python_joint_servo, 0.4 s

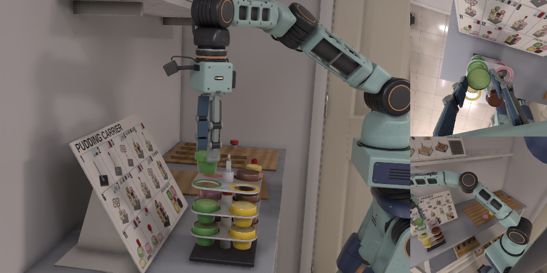R joints -20 57 60 54 -47 89 36, 489 438 247, 1 0 -100, 47 -88 0, 53. Torso joints 406. Base. Camera 368 1407 474, 13 -97 -20, -99 -14 3
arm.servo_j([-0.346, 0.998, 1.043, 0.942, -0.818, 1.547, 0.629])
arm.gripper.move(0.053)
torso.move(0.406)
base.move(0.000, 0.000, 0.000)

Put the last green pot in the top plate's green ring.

arm.servo_j([-0.341, 1.004, 1.040, 0.963, -0.815, 1.524, 0.639])
arm.gripper.move(0.043)
